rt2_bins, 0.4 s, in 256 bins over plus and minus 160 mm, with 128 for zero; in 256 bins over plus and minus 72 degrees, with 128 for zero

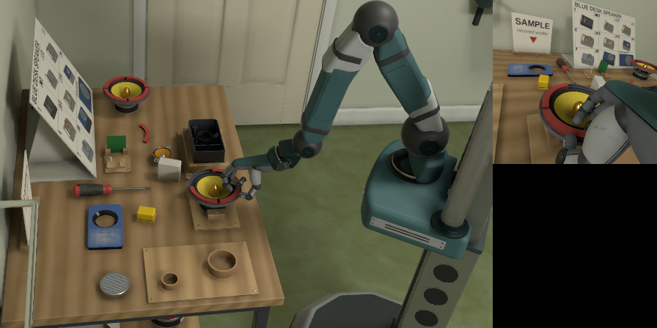R 465 202 68, 14 48 -86, 98 -16 8, 9, tips 18 28 106, 19 61 107, 6 44 71. Base. Camera 47 1464 1278, 23 -74 -64, -92 -38 10

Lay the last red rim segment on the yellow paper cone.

0 128 128 141 128 128 128 227 128 129 128 127 130 128 128 128 130 128 128 128
